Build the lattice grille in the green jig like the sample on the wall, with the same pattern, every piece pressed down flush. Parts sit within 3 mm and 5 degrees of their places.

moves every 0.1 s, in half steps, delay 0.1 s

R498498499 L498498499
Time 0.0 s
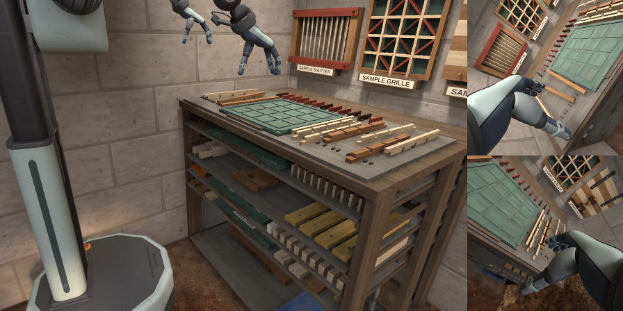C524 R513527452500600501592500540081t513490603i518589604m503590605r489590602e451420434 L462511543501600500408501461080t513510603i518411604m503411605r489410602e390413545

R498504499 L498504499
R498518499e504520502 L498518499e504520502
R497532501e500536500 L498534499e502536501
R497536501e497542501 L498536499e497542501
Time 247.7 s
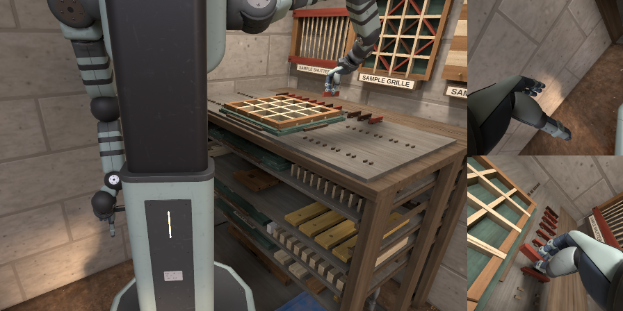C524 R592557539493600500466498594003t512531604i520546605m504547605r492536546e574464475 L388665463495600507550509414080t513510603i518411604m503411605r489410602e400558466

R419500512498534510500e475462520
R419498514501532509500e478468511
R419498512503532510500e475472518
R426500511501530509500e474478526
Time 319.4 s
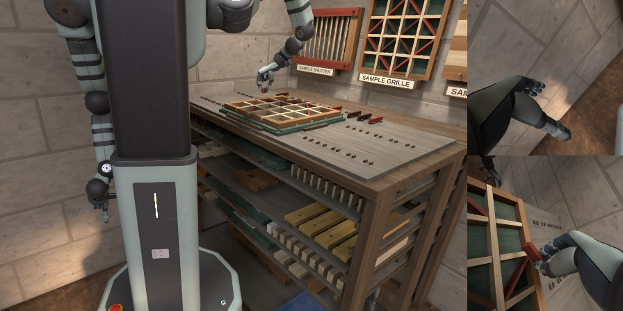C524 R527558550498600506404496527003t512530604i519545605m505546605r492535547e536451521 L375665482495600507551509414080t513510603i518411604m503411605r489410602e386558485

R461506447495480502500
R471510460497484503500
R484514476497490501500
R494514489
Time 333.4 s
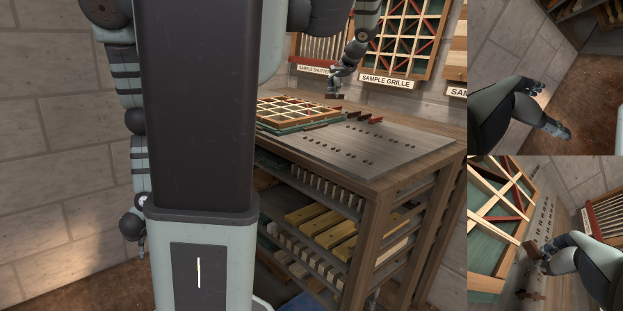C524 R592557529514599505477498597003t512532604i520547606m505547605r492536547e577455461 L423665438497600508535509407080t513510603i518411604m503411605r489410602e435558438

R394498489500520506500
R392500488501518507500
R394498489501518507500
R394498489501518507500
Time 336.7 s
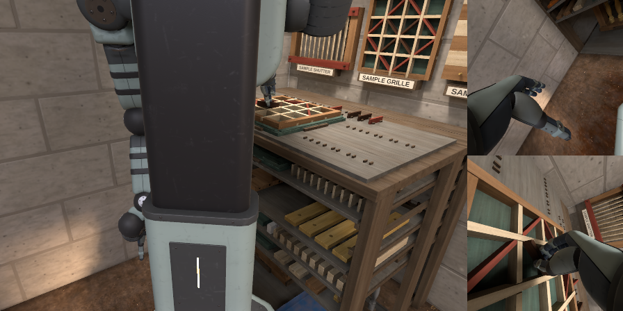C524 R530566525521598502516495599003t513532605i520547605m506547605r492536547e528457473 L423666438497600508535508407080t513510603i518411604m503411605r489410602e435558438

R501502503
R500502500501502498500
R500504500500500500500
R498506499
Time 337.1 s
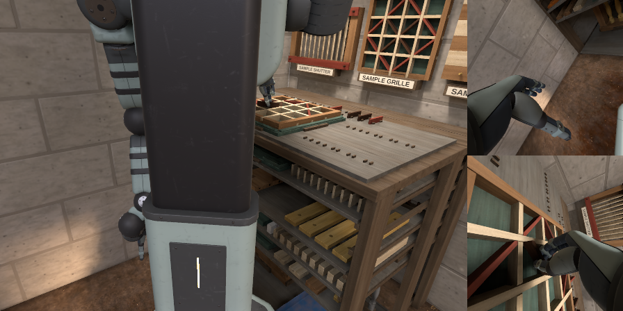C524 R530566526526597500519495598003t513531605i520546605m506547605r492536547e526458474 L423665438497600508535509407080t513510603i518411604m503411605r489410602e435558438

R499504497
hold
hold
R499506497503496503500t504530485i497486494m499488494
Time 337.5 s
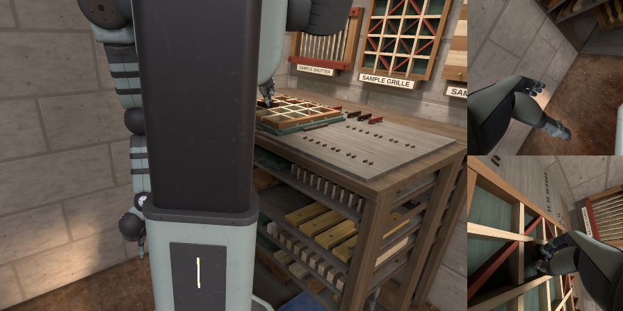C524 R529566526526597500519495598003t512531605i520546605m506547605r492536547e526459474 L423665438497600508535509407080t513510603i518411604m503411605r489410602e435558438

R499510497504496506500t506537477i496481490m498483490
R499516497502498505500t506538476
R499522497500498504500i497481490
R498526499498498504500
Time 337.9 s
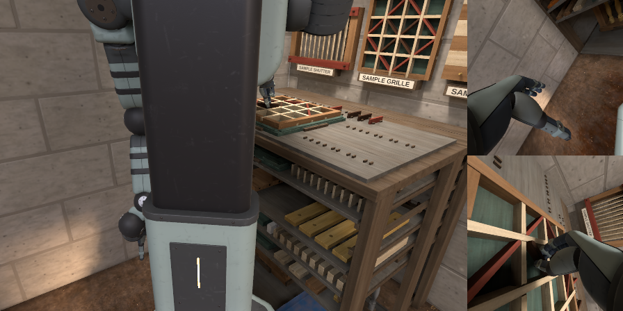C524 R529568525523597502517493598001t512532604i520546605m506546604r492536547e527459474 L423665438497600508535509407080t513510603i518411604m503411605r489410602e435558438

R498528499
R499522497
R499514497
hold
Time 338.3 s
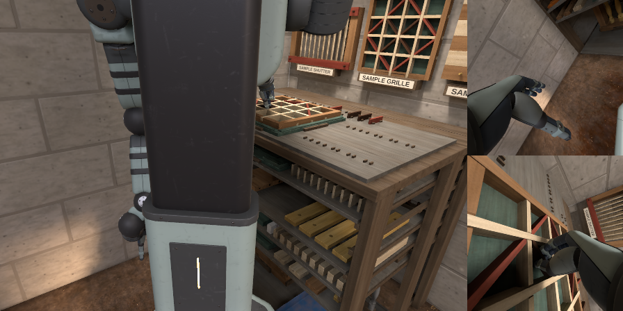C524 R529570526523597502517494598001t512532604i520546605m505546604r492536547e527462475 L423665438497600508535509407080t513510603i518411604m503411605r489410602e435558438

hold
R501506498
R503500499t505530484i497486494m499487493
R503500499t501511496i499495498m499495498
Rt500499500i501500500m501500500
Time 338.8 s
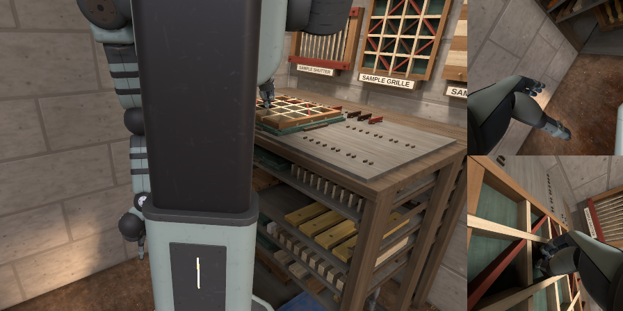C524 R529570526522597502517495598002t512532604i519546605m504546604r492536547e528461475 L423666438497600508535508407080t513510603i518411604m503411605r489410602e435558438

R503500497i501501500m503501500
hold
Rt500500499i500501500m501501500
Rt500498500i500503500m500503500
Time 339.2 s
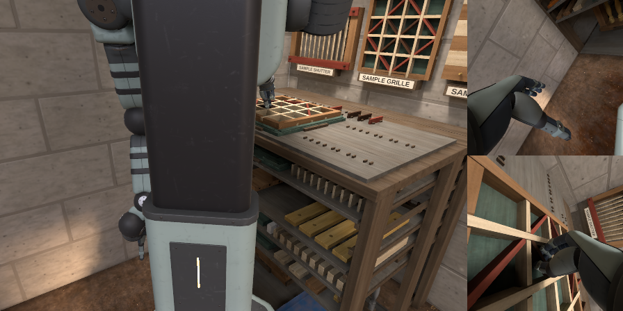C524 R530570526522598502516495598006t512529605i519548605m505548605r492536547e528461475 L423665438497600508535508407080t513510603i518411604m503411605r489410602e435558438

Rt500494500i500507500m500507500r500499502
Rr500498505
Rt501497500i500504500m500503500r500498505
Ri500501500r500499505
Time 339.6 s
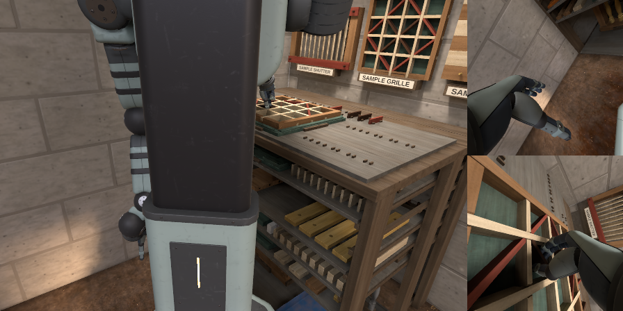C524 R530570526522598502516495598017t512524605i519554605m505554605r492534550e528461475 L423665438497600508535509407080t513510603i518411604m503411605r489410602e435558438

R501488498r500500504
R501476498
R502460496
R501452498499500502500
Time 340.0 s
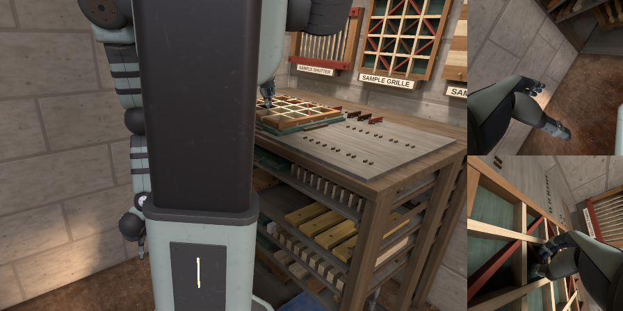C524 R530567526522598502516494599018t513524605i519555605m505554605r492534555e528459474 L423665438497600508535509407080t513510603i518411604m503411605r489410602e435558438

R504464506499502513500e539472490
R505482513499502523500
R507494516498500525500
R507498516500500522500
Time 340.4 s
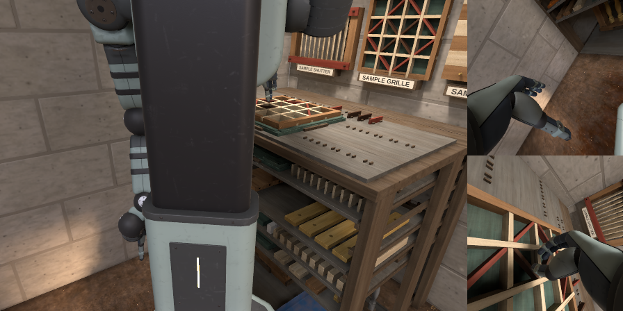C524 R530560528511599501518497598018t513524605i519555605m505554605r492534555e535453472 L423665438497600508535508407080t513510603i518411604m503411605r489410602e435558438

R503500510499500517500
R501502503499500513500
R500506500
R500510500
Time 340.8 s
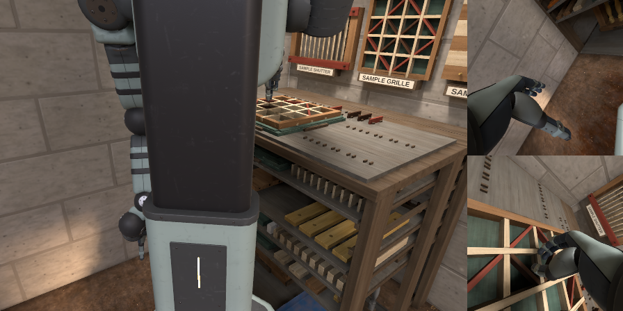C524 R530561530499600501518499598018t513524605i519555605m505554605r492534555e544453472 L423665438497600508535509407080t513510603i518411604m503411605r489410602e435558438

R500514500
R501518498
R501518498
R498516499
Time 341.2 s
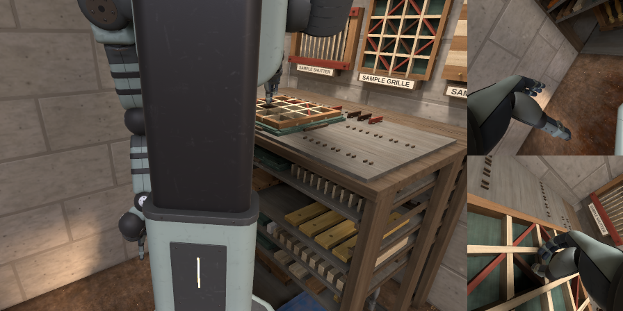C524 R530565530499600501518499598018t513524605i519555605m505554605r492534555e544456473 L423665438497600508535509407080t513510603i518411604m503411605r489410602e435558438

R498518499
R501522498
R501522498t501501500
hold
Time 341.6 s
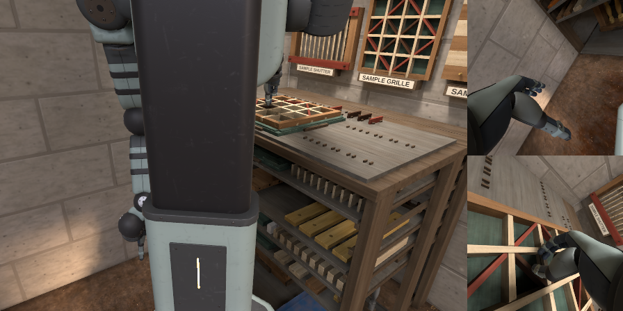C524 R530566531499600501518499598018t511523604i519555605m505554605r492534555e544457474 L423665438497600508535509407080t513510603i518411604m503411605r489410602e435558438

Rt502502500
Ri501500501
R502520496
R502512496
R502500496i501500500
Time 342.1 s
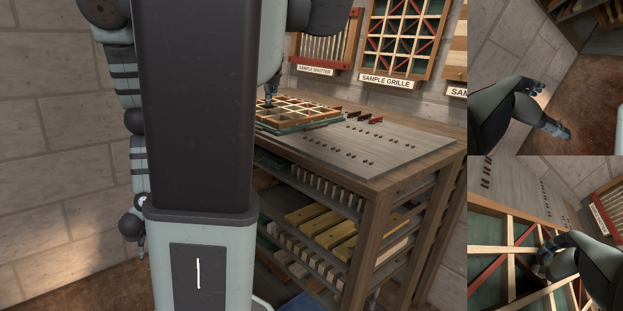C524 R530566531499600501518499598019t512523604i520554605m505554605r492534555e544458474 L423665438497600508535509407080t513510603i518411604m503411605r489410602e435558438

R504480495500498500500t501503500i500498500m500499500
R513460495500496500500t501507498i499496499m500497499r500500499
R539456490500490500500t499500500i499500500m500500501r500500501
R567468484500484500500m500501501r500500501
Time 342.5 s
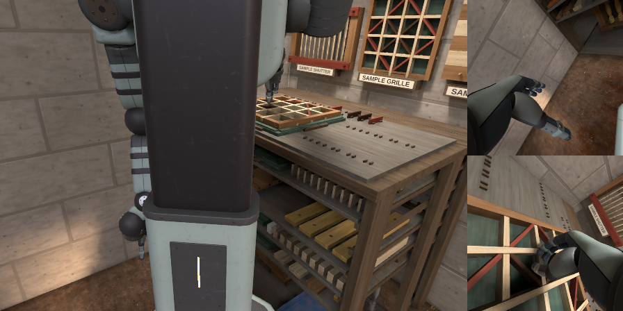C524 R532562531499600501516500599013t513526604i520552605m505553605r492534555e545453472 L423666438497600508535508407080t513510603i518411604m503411605r489410602e435558439

R589482484500478500500t499497501
R598494488500476500500
R600498489500476500500
R599498486500474500500
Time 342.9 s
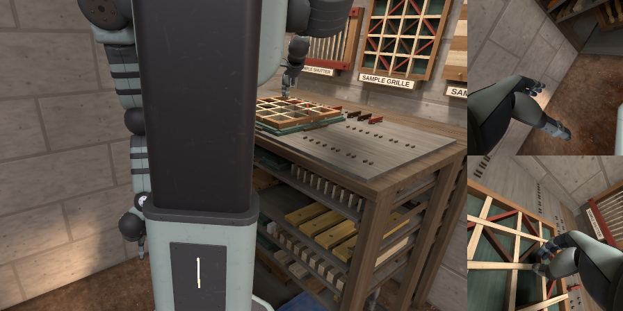C524 R550557528500600501501499600016t512525604i519553605m505554605r492534556e561449466 L423665438497600508535509407080t513510603i518411604m503411605r489410602e435558438

R599496485500474500500
R599498486500474500500
R599500486500474500500
R599500486500474500500
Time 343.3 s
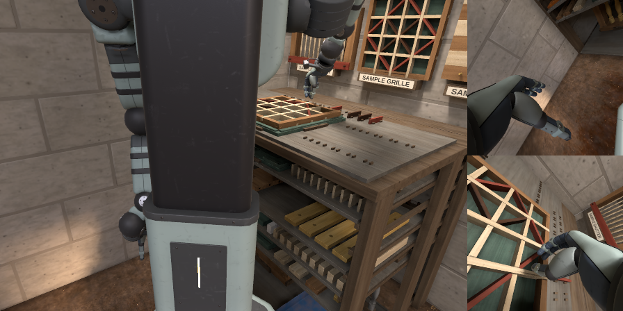C524 R572557525500600501482499598016t512525604i519553605m505554605r492534556e578452459 L423665438497600508535509407080t513510603i518411604m503411605r489410602e435558438

R599498486500476500500
R598498488500476500500
R595498489500474500500
R595500489500474500500
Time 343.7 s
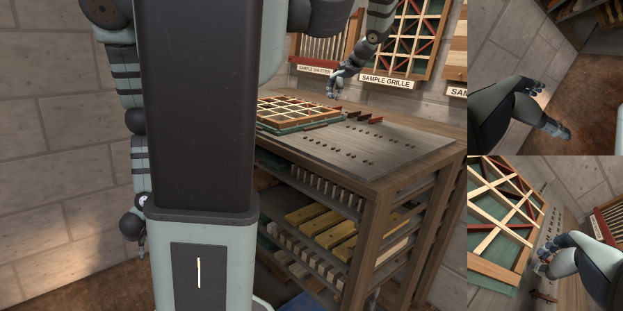C524 R595557522500600501463499593016t512525604i519553605m505554605r492534556e589459454 L423665438497600508535509407080t513510603i518411604m503411605r489410602e435558438

R589508489500476500500
R579514491500480500500
R561522493500484500500
R542528493500488500500
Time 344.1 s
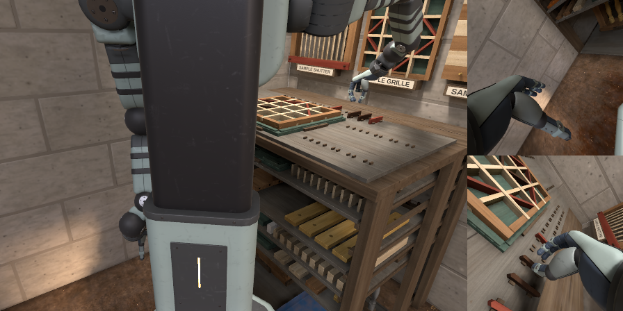C524 R615559520500600500447500585016t512525604i519553605m505554605r492534556e597475451 L423665438497600508535509407080t513510603i518411604m503411605r489410602e435558438

R523526496501494498500
R510520497
R501510498
hold
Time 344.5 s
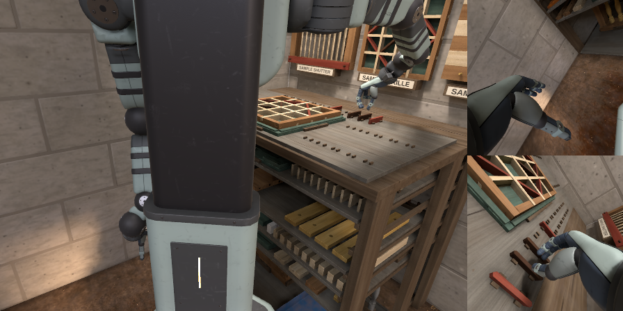C524 R622565519500600500442500581016t512525604i519553605m505554605r492534556e599488450 L423665438497600508535509407080t513510603i518411604m503411605r489410602e435558438

hold
R496498498
hold
R494498498
R493496497
hold
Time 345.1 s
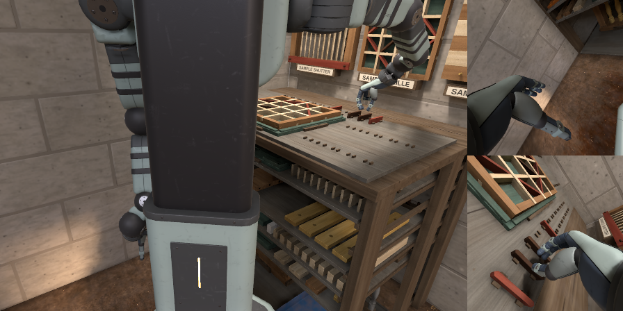C524 R622566518500600500442500582016t512525604i519553605m505554605r492534556e599488450 L423665438497600508535509407080t513510603i518411604m503411605r489410602e435558438

hold
hold
R500504496
R503512493
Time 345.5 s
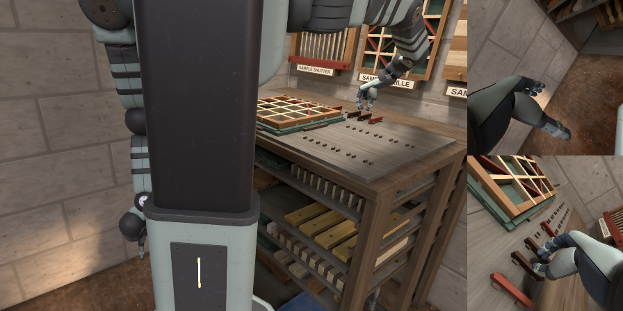C524 R622566519500600500442500582016t512525604i519553605m505554605r492534556e599487450 L423665438497600508535509407080t513510603i518411604m503411605r489410602e435558438

R506522492502500501500
R505528493t500502500i500498500m500498500
R502526496t500505500i500495500m500495500
R497518497t500505500m500494500
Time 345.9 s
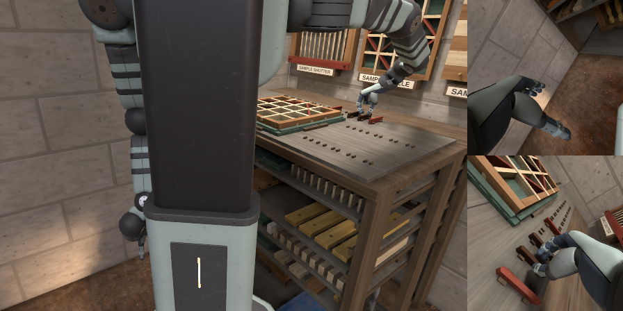C524 R623571517500600501442499582015t512525604i519553605m505553605r492534556e599493450 L423665438497600508535509407080t513510603i518411604m503411605r489410602e435558438

R496508498t500505500i500495500m500494500
Rt500505500i500495500m500494500
Rt500499500i500494500m500498500
Rt501505498i500498499m500497498
